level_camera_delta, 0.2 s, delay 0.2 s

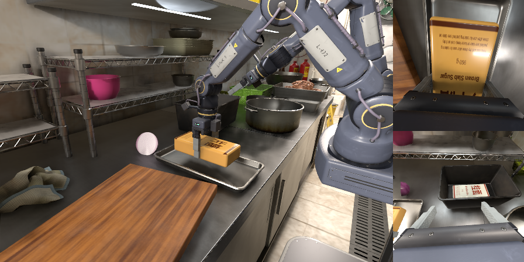R 183 171 1003, -62 64 45, 53 -8 84, 110. L 40 337 724, 0 100 0, 59 0 81, 100. Camera 406, 1 35 94, 100 -2 0

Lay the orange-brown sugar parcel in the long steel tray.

R500500500 L503507505500500500483
